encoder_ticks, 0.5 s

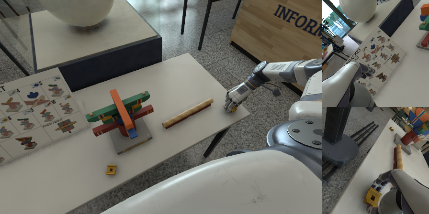R joints 55 72 -104 49 151 -72 -136, 357 -584 761, 0 0 -100, 6 100 0, 34, tips 15 22 125, 24 71 126, 7 71 125, -10 40 66, -22 39 59. L joints 93 95 -92 130 -101 55 -161, 430 350 1044, 0 0 -100, -94 34 0, 96, tips 15 12 123, 21 -106 124, 4 -106 125, -13 -107 122, -28 -104 102. Torso joints 734. Base. Camera 114 -34 1435, 51 -27 -82, -47 -88 0
2676,2870,866,2607,3763,1229,497,34,15,22,125,24,71,126,7,71,125,-10,40,66,-22,39,59,3112,3125,998,3522,902,2679,211,96,15,12,123,21,-106,124,4,-106,125,-13,-107,122,-28,-104,102,734,0,0,2048

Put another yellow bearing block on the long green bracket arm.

2688,2885,868,2629,3752,1232,512,16,16,40,120,23,62,123,6,63,122,-10,40,61,-20,40,56,3111,3125,998,3522,902,2679,211,96,15,12,123,21,-106,124,4,-106,125,-13,-107,122,-28,-104,102,734,0,0,2048
